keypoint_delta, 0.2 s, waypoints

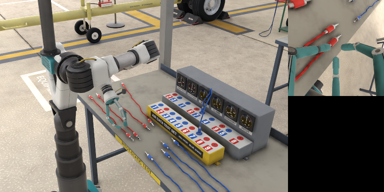R -101 969 1393, 43 61 -66, -56 -39 -73, 27, tips 0 -20 199, 17 10 199, -17 10 199. Base. Camera 1020, 0 49 87, 100 -1 0

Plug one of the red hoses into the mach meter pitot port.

R507511476517504522522501509t500501500i500500500m500500500 B500500500
